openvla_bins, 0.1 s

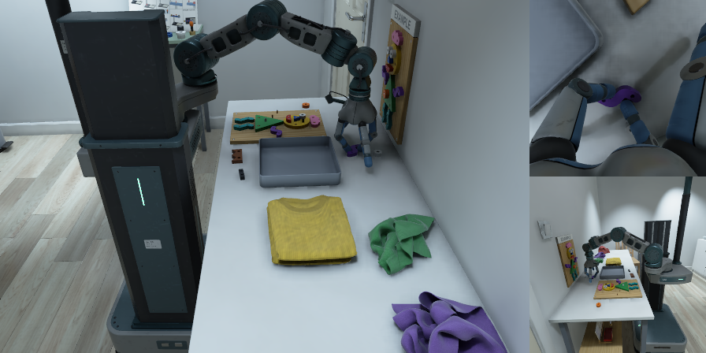R 272 -89 1291, 3 84 54, 99 -10 9, 17, tips 0 -18 158, 124 0 138, 0 18 158, -124 0 138. Base. Camera 644, -3 -84 -54

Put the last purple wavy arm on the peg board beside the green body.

128 128 128 128 128 128 0 128 129 128 128 128 128 128 127 128 128 128 128 128 128 128
